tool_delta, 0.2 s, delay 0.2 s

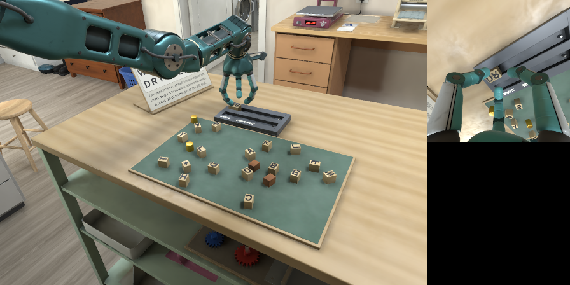R 55 432 905, 2 100 3, -6 3 -100, 39, tips 0 -27 152, 23 14 153, -26 15 153. Base. Camera 494, -3 55 83, 100 6 0

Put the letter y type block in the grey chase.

R500500492500500500499t500501500i500500500m502498499
